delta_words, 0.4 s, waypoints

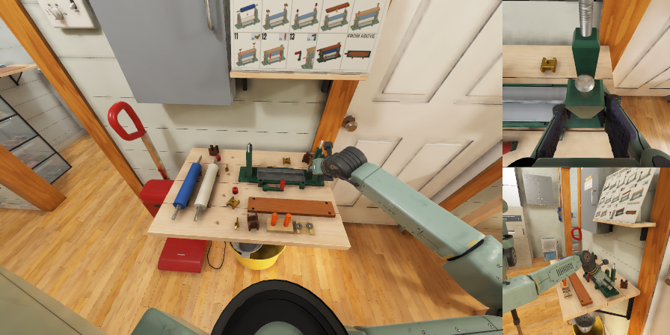R 262 479 495, 4 74 67, 100 0 -6, 33. Base. Head 21 43. Camera 540, 0 69 73, 100 0 0

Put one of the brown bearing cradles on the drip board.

R down 2 tipaway 0 open 10 B500500500 E499499
